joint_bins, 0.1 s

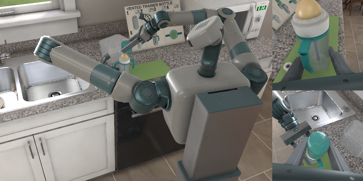R joints 103 15 -88 105 -100 52 33, 591 190 221, 30 64 -70, 91 -42 0, 53. L joints -60 127 26 116 -133 -17 36, 591 192 48, 35 -79 -50, -91 -41 0, 61. Torso joints 690. Base. Camera -729 523 1008, 75 -23 -62, -27 -96 3

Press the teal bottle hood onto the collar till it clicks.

127 128 127 128 126 127 129 86 128 128 128 128 128 128 128 102 128 128 128 128
